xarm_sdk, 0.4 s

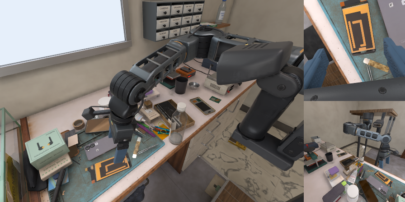R 690 418 140, 9 28 -96, 95 -30 0, 90. Camera 415 495 540, 60 -51 -62, -64 -77 1
arm.set_servo_cartesian([690.3, 417.9, 139.7, 179.8, -17.2, 72.6])
arm.set_gripper_position(814)

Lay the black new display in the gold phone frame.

arm.set_servo_cartesian([712.3, 442.8, 79.5, 179.3, -21.5, 74.6])
arm.set_gripper_position(787)
